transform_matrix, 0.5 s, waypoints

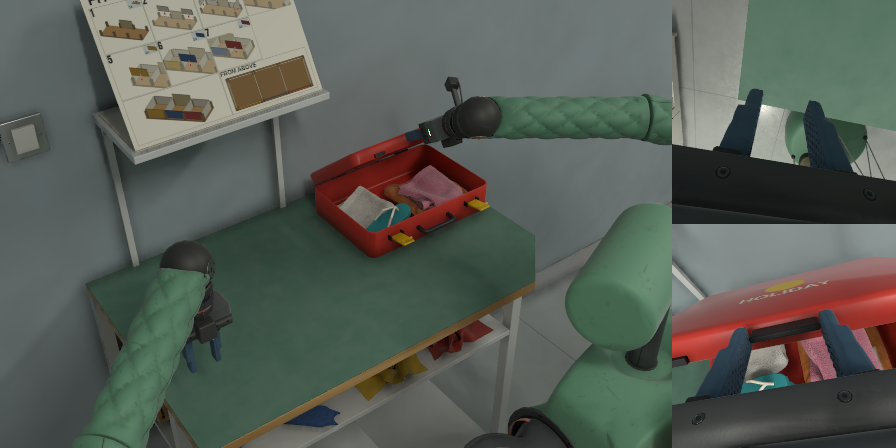R 865 -254 1059, 85 1 -53, 0 -100 0, 60. L 616 433 942, 0 0 -100, 1 -100 0, 37. Camera -407 791 1978, 69 -43 -58, -55 -83 -3
right matrix: 0.529 0.005 0.849 0.865 -0.001 -1.000 0.006 -0.254 0.849 -0.004 -0.529 1.059; gripper: 0.060
left matrix: 1.000 0.011 -0.002 0.616 0.011 -1.000 -0.002 0.433 -0.002 0.002 -1.000 0.942; gripper: 0.037

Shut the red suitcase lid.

right matrix: 0.482 0.005 0.876 0.817 0.008 -1.000 0.001 -0.254 0.876 0.007 -0.482 0.984; gripper: 0.054
left matrix: 1.000 0.010 -0.002 0.616 0.010 -1.000 -0.002 0.433 -0.002 0.002 -1.000 0.941
